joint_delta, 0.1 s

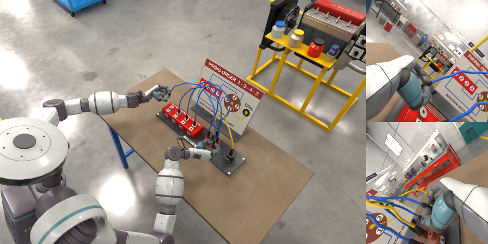R joints 48 18 -37 104 -40 -80 144, 839 -153 138, 96 13 -27, 13 -99 0, 1, tips 26 42 133, 31 70 135, 9 56 78. L joints 63 55 -52 91 2 -15 144, 897 305 127, 59 -76 -27, -79 -61 0, 1, tips 24 -42 133, 27 -71 135, 9 -56 78. Torso joints 483. Base. Camera 173 -640 1369, 41 46 -79, 75 -66 0

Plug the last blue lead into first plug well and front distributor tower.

R516469481473494481492499t504516493i500484490m500500500 L468489521537474464503499t503485493i502514492m500500500 B500500500
